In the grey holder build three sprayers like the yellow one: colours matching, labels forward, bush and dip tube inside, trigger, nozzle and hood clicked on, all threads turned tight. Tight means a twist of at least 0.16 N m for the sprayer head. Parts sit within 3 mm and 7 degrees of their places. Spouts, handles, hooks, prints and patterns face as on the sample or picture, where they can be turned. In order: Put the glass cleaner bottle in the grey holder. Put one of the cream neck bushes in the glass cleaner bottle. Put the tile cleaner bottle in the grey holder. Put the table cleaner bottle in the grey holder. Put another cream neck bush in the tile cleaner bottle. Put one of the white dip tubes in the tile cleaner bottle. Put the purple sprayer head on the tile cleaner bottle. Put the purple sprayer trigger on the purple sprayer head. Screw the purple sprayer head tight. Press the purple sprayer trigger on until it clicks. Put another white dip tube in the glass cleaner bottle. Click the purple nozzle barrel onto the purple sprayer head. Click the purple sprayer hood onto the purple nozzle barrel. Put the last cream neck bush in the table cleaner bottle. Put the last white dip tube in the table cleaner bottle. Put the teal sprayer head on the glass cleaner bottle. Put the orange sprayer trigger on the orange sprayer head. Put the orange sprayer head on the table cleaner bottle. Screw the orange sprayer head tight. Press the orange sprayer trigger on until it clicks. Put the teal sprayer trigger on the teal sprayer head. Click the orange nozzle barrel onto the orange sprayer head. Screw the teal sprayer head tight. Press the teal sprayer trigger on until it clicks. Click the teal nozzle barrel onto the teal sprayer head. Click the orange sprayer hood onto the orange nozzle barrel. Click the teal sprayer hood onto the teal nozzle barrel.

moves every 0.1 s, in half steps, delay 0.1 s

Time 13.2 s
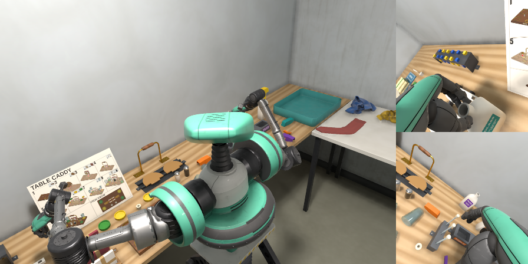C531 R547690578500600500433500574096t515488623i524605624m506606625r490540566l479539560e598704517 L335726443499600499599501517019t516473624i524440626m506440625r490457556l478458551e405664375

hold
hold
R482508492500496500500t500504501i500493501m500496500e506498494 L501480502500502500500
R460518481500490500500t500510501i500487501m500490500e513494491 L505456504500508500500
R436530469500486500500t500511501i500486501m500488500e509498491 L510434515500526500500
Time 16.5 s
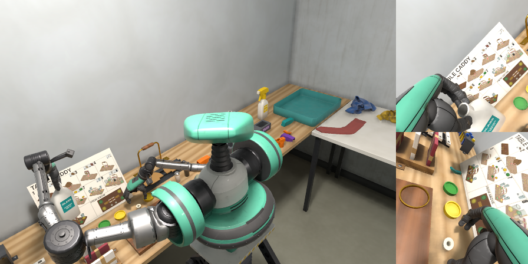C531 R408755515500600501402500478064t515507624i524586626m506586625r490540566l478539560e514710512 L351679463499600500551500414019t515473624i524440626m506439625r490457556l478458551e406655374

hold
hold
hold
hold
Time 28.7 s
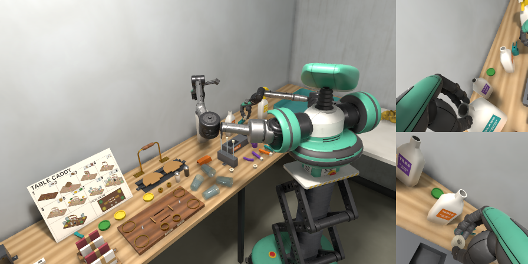C531 R578728674500600501441499580018t515529624i524561625m506563626r490543556l478542551e666679613 L504679629499600500506500400018t515473624i524440626m505440626r490457556l478458551e512655524

B512459481
B509469486
B506479491
hold
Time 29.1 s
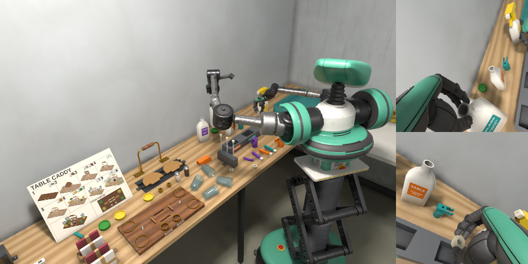C531 R597729685500600501444499583018t515529624i524561625m506563626r490543556l478542551e683679619 L521679642499600500502500400018t515473624i524440626m505440626r490457556l478458551e524655537

hold
hold
hold
hold
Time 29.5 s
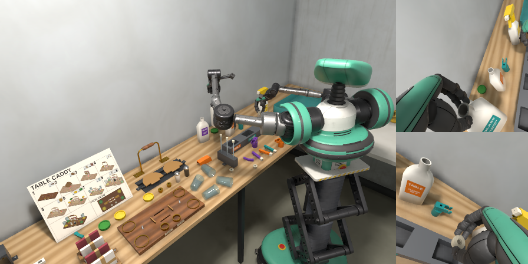C531 R595728684501600501444499583018t515529624i524561625m506563626r490543556l478542551e683679619 L520679641499600500502500400018t515473624i524440626m505440626r490457556l478458551e525655537

hold
hold
hold
hold
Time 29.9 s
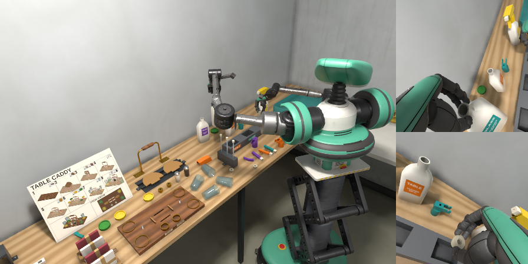C531 R597728684500600501444499583018t515529624i524561625m506563626r490543556l478542551e683679619 L521679642499600500502500400018t515473624i524440626m505440626r490457556l478458551e525655537

Ri497488496
hold
R507494505 L509502504
R517482514500504500500 L526512511500498500500
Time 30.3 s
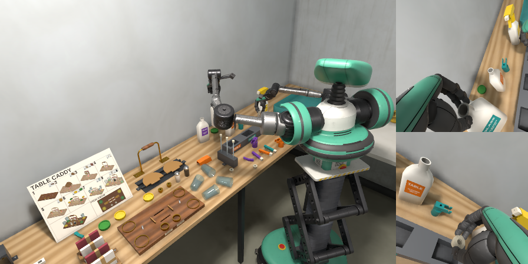C531 R597728685500600501444499583018t515529624i523562626m506563626r490543556l478542551e683678619 L522679642499600500502500400018t515473624i524440626m505440626r490457556l478458551e525655537

R529466528501508502500 L549526519500494500500
R541452539501512502500 L575540530500492500500
R547450541501514502500 L595550538500490500500
R539458534501510502500 L604556542500488500500
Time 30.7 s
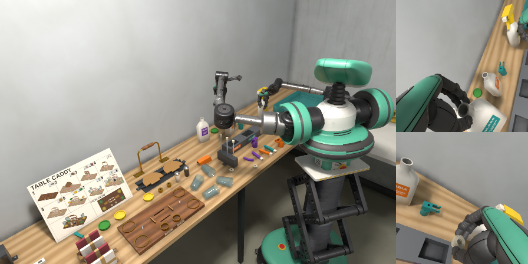C531 R604719692499600502451498587018t515529624i523562626m506563626r490543556l478542551e687675621 L535687648499600500507500400018t515473624i524440626m505440626r490457556l478458551e525656542

R526472523501506502500 L607556543503488501500e513500550
R510486510 L606558541503488501500e519496556
L603556540502488499500
L599554540502490499500
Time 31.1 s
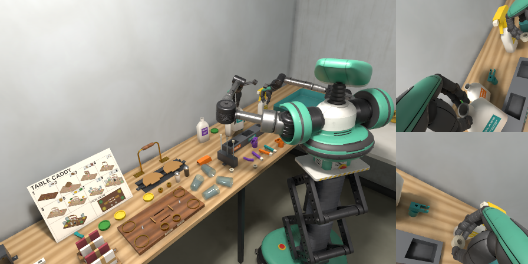C531 R607716695499600502453497588018t515529624i523562626m506563626r490543556l478542551e688673622 L557699657499600501516501401018t515473624i524440626m505440626r490457556l478458551e529656554

L587546535502490499500
L566534526500492500500
L540520515
L516510505500498500500
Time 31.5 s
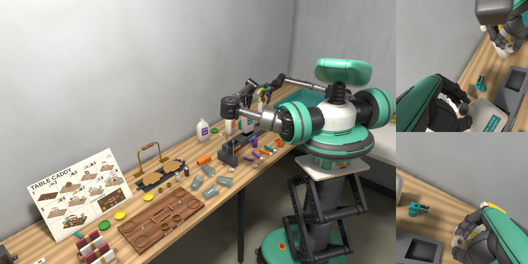C531 R607716695499600502453497588018t515529624i523562626m506563626r490543556l478542551e688673622 L572707663499600501521501402018t515473624i524440626m505440626r490457556l478458551e535657564

hold
L499498498
Lt504480494i497515494
hold
